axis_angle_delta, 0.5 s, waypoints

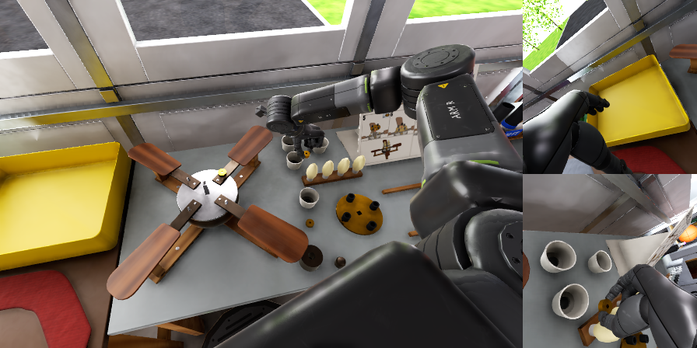R 444 -405 94, -23 -8 -97, 28 -96 1, 7, tips 15 31 124, 15 63 125, 7 44 65, -9 41 57, -21 40 52. L 446 351 325, 0 0 -100, -100 0 0, 96, tips 15 12 123, 21 -106 124, 4 -106 125, -13 -107 122, -28 -104 102. Base. Head -28 52. Camera 60 -35 645, 54 -29 -79, -47 -88 0

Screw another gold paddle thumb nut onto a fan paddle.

right position: 2.4 14.3 3.8; rotation: 0.01 0.03 1.00 14.6; gripper: 0.0; thumb: 0.2 1.9 -0.6; index: 0.3 -1.8 -0.6; middle: 0.0 0.1 -0.2; ring: -0.1 0.2 -0.1; little: 0.0 0.1 -0.1
left position: 0.0 0.0 0.0
base: 0.0 0.0 0.0
head: 0.1 -0.1
